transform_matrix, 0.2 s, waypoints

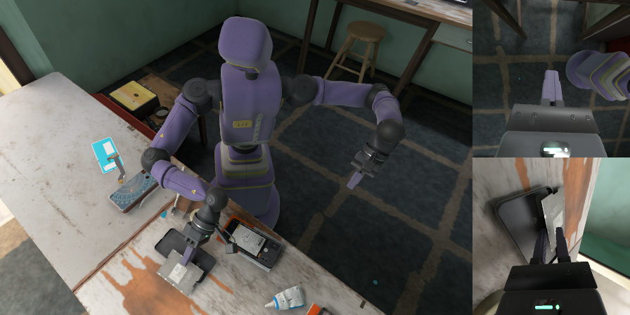R 521 -210 22, 60 -48 -64, 50 -40 77, 15. L 377 261 94, 32 -39 -87, -77 -64 0, 0. Camera 772 -109 759, -62 6 -79, 9 100 0
right matrix: 0.624 0.503 0.598 0.521 0.782 -0.400 -0.478 -0.210 -0.001 0.766 -0.643 0.022; gripper: 0.015
left matrix: 0.556 -0.768 0.319 0.377 -0.663 -0.641 -0.387 0.261 0.502 0.003 -0.865 0.094; gripper: 0.000

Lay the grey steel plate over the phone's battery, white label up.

right matrix: 0.623 0.503 0.599 0.522 0.782 -0.400 -0.478 -0.210 -0.001 0.766 -0.643 0.022; gripper: 0.000
left gripper: 0.001
